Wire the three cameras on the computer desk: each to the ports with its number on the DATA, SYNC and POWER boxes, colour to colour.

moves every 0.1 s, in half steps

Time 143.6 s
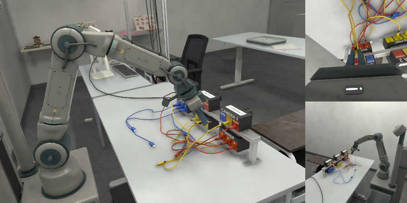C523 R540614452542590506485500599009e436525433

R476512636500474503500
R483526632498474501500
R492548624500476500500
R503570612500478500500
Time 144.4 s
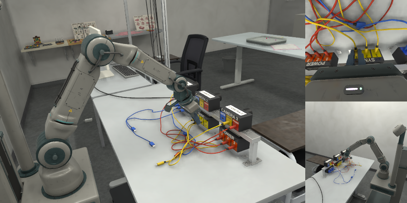C523 R541639491538591515463500593009e451536449

R508546504
R504526499
R503510500
R506504500
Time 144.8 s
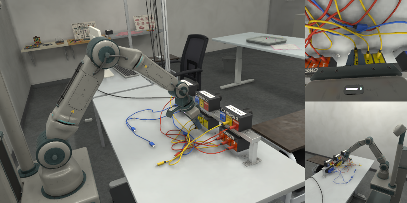C523 R542644492538591515463500593009e455539451

hold
hold
hold
R504500502500500497500
R508500504
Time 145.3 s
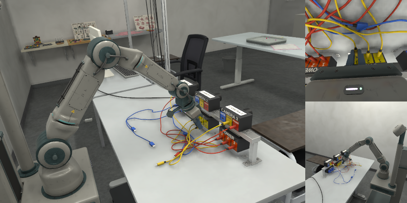C523 R543644492539591515463500593009e455539451

R508500504
R510500502
R511500504
R512500505
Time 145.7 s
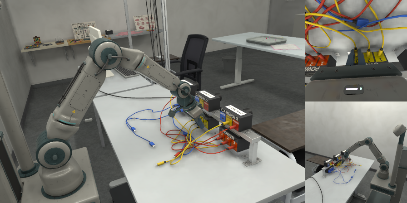C523 R545644493539591515463500593009e457540452

R512500505
R514498504
R516498507502500499500
R519500507
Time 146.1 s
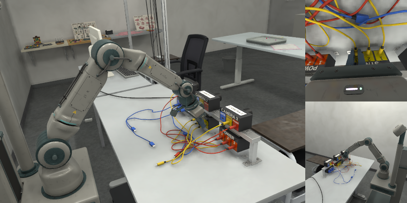C523 R546644493538591515463500593009e458541452

R521498509
R525498511
R523500509
hold
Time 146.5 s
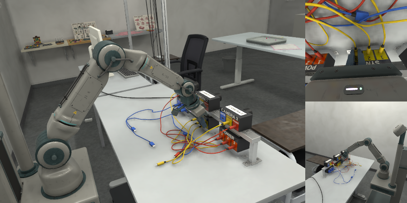C523 R548644494538591515463500593009e460543452

hold
R512498505
R507498502
R503498500
R499498498
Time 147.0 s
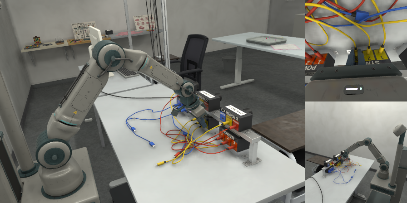C523 R548644494539591515463500593009e459542452

R499498498
hold
hold
R499498498500500500512
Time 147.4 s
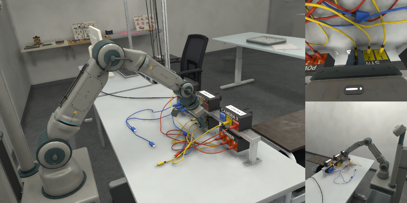C523 R548644494539591516463500593009e459542452

hold
hold
hold
R497488500
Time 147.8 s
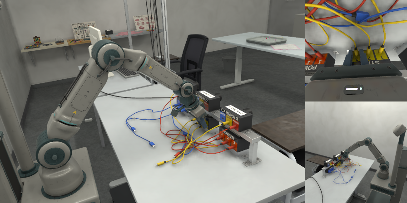C523 R547644494539591516463500593021e458542452

R492466496
R491442489500492500500
R493426482500480500500
R498426476498462501505
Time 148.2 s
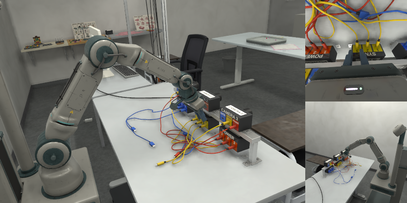C523 R546634492538591518457500590021e455537447

R498434473498444504500
R487450469497432505500
R469462466495428504500
R450480469495426504500
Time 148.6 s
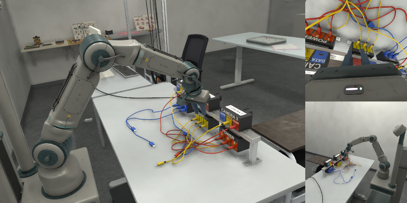C523 R543623486525592530423500564026e455535432

R438498474497426503500
R439522486495426504500
R449538504496426501500
R460556521496432501500
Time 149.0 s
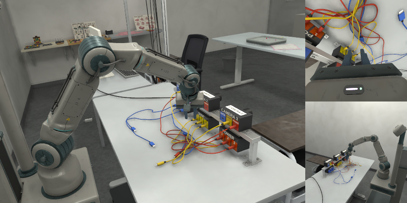C523 R530627483503593536401500510026e456536423

R469566529496444501500
R476566533497462500500
R483562530497482500500
R490548519
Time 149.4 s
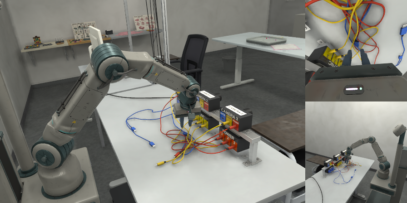C523 R525640490495594534401499487026e465542424

R496530511500500500500
R501516502
R502508499
hold
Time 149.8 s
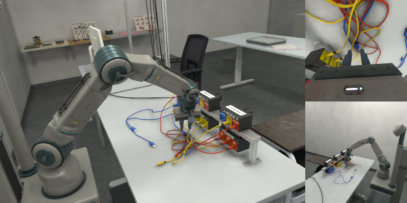C523 R525643490495594534401499487026e467544425

hold
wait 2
R492510496486502499497
R485518492471506496496
R479514491462506495500
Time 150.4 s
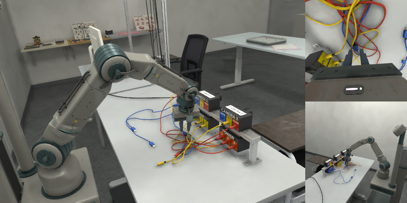C523 R525645489496596528401499488022e465543430

R483506489463506497500
R491506492477504498500
R496514498
R500518497
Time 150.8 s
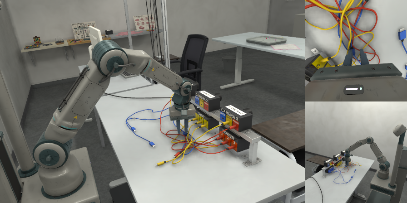C523 R522647488498600509400499492022e463541438

R502516499
R507510496497500500500
R512506492496500498500
R516504491494500500500
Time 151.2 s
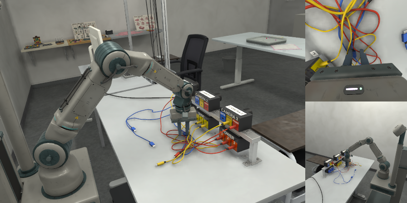C523 R523649487498600507400499492022e464543439

R515504490494500500500
R510504494492500499500
R504504499489500499500
R499504511492500499500
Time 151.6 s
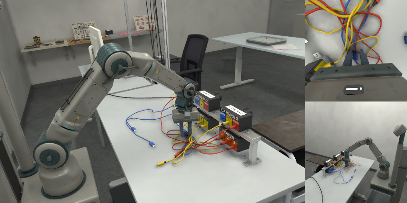C523 R525650486499600501400499492022e466544441

R497504521
R498502525
R498500525
R497500515
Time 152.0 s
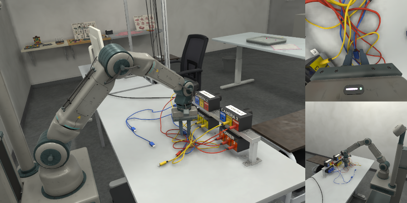C523 R525651490499600500400499492022e466546444

hold
R500500497510500499500
R502500493517500501500
R501500492514500501500
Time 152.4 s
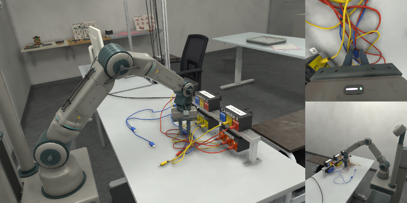C523 R524651490499600505400499492022e466545441

hold
hold
hold
hold
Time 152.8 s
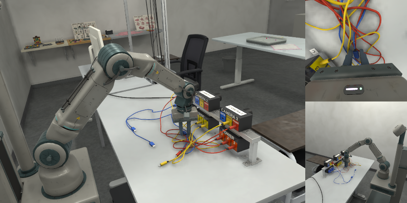C523 R525651490499600508400499492022e466545440

hold
R500500506503494500500
R499502508504488502500
R499502511506486500500
R501504510506486500500
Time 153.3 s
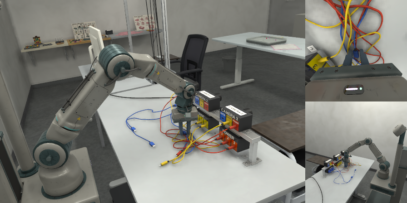C523 R524651491498599510401499486022e467546439

R499504508503490500500
R500506503
hold
R500502500
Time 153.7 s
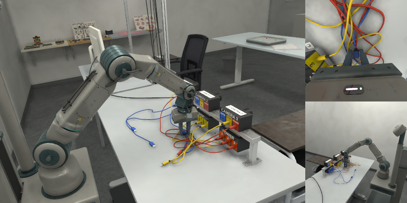C523 R524652492497599511402499481022e468546439

R500500500500500500478
R500500500
hold
hold
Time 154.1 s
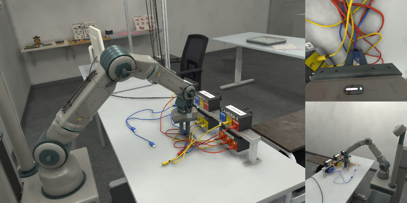C523 R524652492497599511402499481016e468546439

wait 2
R502480493
R502458487500502500500
R501430489502514499500
R495418497503530497500
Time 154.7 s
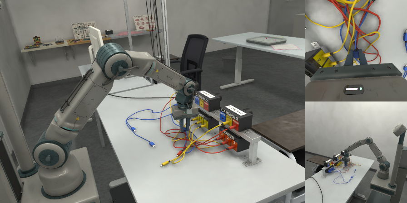C523 R525644491498599512401500485016e465543437

R488418505503550495500
R484426509503566495500
R485430510502574493500
R489430509502576493500
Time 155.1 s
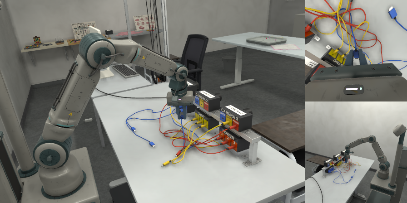C523 R523630492506599513402503521016e452534439

R495430512501576492500
R503434519499576493500
R516448531498576494500
R529466544498576494500
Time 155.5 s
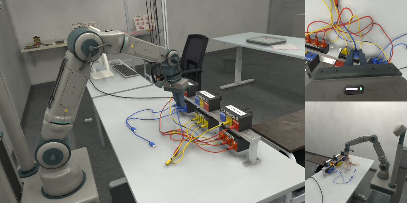C523 R523615496518598505432509573016e444530445

R541492555498564494500
R545510559498548494500
R540530550499528496500
R528538534
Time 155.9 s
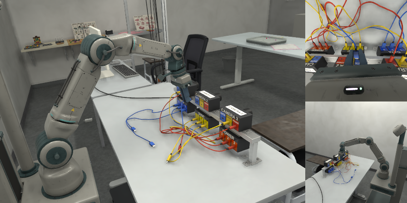C523 R531617507522597495462513592016e451538457

R514530517
R508520506500500500500
R504510502
R504504502
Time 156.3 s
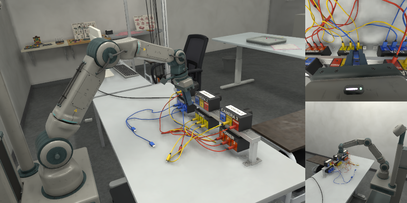C523 R534622509522597495463513592016e454541459

hold
R500500500
hold
hold
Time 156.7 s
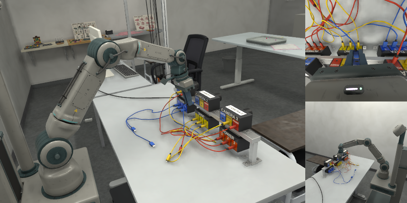C523 R534622509522597495463513592016e454541459

hold
R508500504500502497500
R515502506
R516502507499502498500
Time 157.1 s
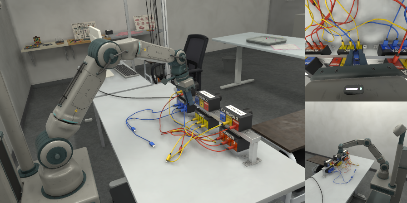C523 R535622510523597495464513592016e454542460

R512502505
R510498505
R511498504
R512498505502500499500
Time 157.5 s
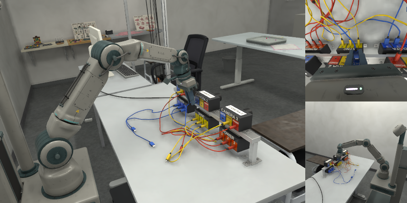C523 R537622511523597494464514592016e456544462

R515498506
R516498507
R521498509
R525498511
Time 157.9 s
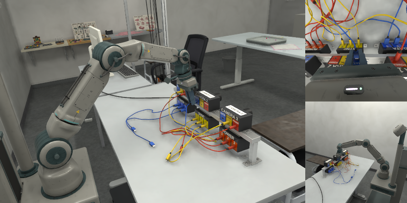C523 R538622511521597494464514592016e458545462

R529498512
hold
R530500511
hold
hold
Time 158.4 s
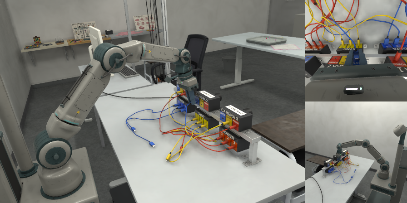C523 R538622511519598493464514592016e459546463

R522500508
R514500504
R506500500
R497498497
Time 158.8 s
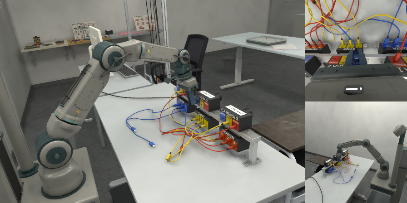C523 R538622511522597494464513592016e457544462

R488498495
R481496493
R482496494
hold
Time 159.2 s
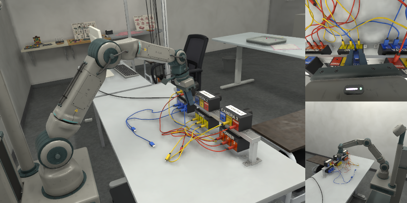C523 R535622509524597495464514592016e454541460

R496502498
hold
hold
hold
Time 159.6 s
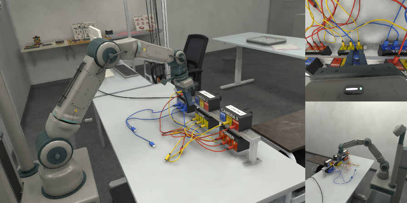C523 R534622509524597495464514592016e453541460

hold
R501498502501500504500
R505498503504500507500
R510500502505502509500
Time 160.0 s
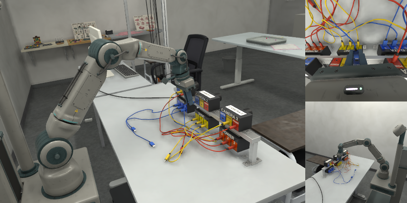C523 R535622510521598496464511593016e455542460

R510502502505502509500
R508500504
R508498504
R510500505
